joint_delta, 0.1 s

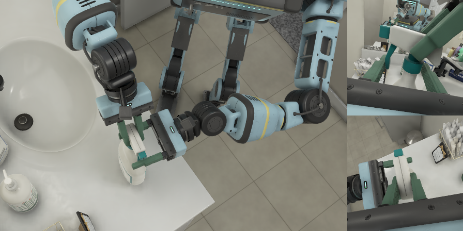R joints -15 142 59 92 117 -57 12, 617 -182 286, 44 29 -85, 56 -83 0, 24. L joints 100 6 -67 84 -156 22 -141, 633 -185 241, 56 -83 -1, -83 -56 -1, 70. Torso joints 350. Camera 970 -129 1262, -40 3 -92, -16 98 10

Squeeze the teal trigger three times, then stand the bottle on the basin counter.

R504498501503500500501477 L500501501503500502501460
